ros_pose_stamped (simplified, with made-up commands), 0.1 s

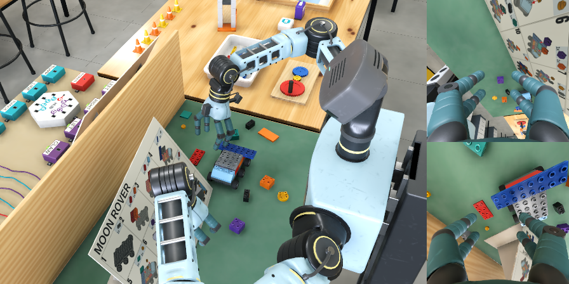R 457 -184 1005, 10 23 -97, -89 45 1, 68, tips 18 -42 131, 19 42 131, -19 42 131, -19 -42 131. L 332 183 1095, -8 -25 -97, 95 -32 1, 43, tips 19 30 131, 19 -29 131, -19 -30 131, -19 30 131. Base. Camera 39 718 1973, 29 -64 -71, -92 -39 -3
right_pose: {position: {x: 0.4568, y: -0.1839, z: 1.0053}, orientation: {x: -0.520, y: 0.845, z: 0.074, w: 0.105}}
right_gripper: {position: 0.0681}
right_thumb: {thumb_x: 0.0183, thumb_y: -0.0421, thumb_z: 0.1311}
right_index: {index_x: 0.0186, index_y: 0.0422, index_z: 0.1311}
right_middle: {middle_x: -0.0186, middle_y: 0.0419, middle_z: 0.1313}
right_ring: {ring_x: -0.0186, ring_y: -0.0418, ring_z: 0.1312}
left_pose: {position: {x: 0.3316, y: 0.1834, z: 1.0947}, orientation: {x: 0.806, y: 0.577, z: -0.104, w: 0.078}}
left_gripper: {position: 0.0431}
left_thumb: {thumb_x: 0.0188, thumb_y: 0.0298, thumb_z: 0.1309}
left_index: {index_x: 0.0186, index_y: -0.0294, index_z: 0.1312}
left_middle: {middle_x: -0.0186, middle_y: -0.0299, middle_z: 0.1310}
left_ring: {ring_x: -0.0186, ring_y: 0.0302, ring_z: 0.1312}
base: {forward: 0.0000, left: 0.0000, turn_left: 0.000}

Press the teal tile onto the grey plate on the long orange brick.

right_pose: {position: {x: 0.5023, y: -0.2279, z: 0.9950}, orientation: {x: -0.374, y: 0.922, z: 0.039, w: 0.091}}
right_gripper: {position: 0.0677}
right_thumb: {thumb_x: 0.0183, thumb_y: -0.0425, thumb_z: 0.1313}
right_index: {index_x: 0.0186, index_y: 0.0424, index_z: 0.1313}
right_middle: {middle_x: -0.0186, middle_y: 0.0416, middle_z: 0.1312}
right_ring: {ring_x: -0.0186, ring_y: -0.0421, ring_z: 0.1314}
left_pose: {position: {x: 0.3317, y: 0.1836, z: 1.0945}, orientation: {x: 0.806, y: 0.577, z: -0.104, w: 0.079}}
left_gripper: {position: 0.0435}
left_thumb: {thumb_x: 0.0188, thumb_y: 0.0300, thumb_z: 0.1309}
left_index: {index_x: 0.0186, index_y: -0.0292, index_z: 0.1311}
left_middle: {middle_x: -0.0186, middle_y: -0.0293, middle_z: 0.1311}
left_ring: {ring_x: -0.0186, ring_y: 0.0305, ring_z: 0.1313}
